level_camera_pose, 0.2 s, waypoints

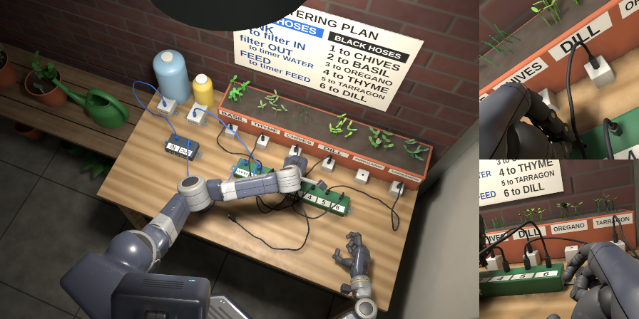R 318 1460 372, -48 52 71, 58 -42 70, 26, tips 16 18 106, 17 75 108, 6 44 74, -10 40 66, -21 39 59. L 186 1428 597, 6 100 -3, -30 -2 -95, 0, tips 14 -38 125, 24 -47 125, 6 -53 125, -10 -42 60, -21 -41 54. Base. Camera 2372, -1 91 42, 100 2 0
R579865343452552571558458570026t500500500i500500500m500500500r500500500l500500500 L547857399506600497470498405000t500500500i500500500m500500500r500500500l500500500 B500500500

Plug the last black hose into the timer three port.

Rm500500499 L547857399503600500470501405000t501493498i499501499m501502499
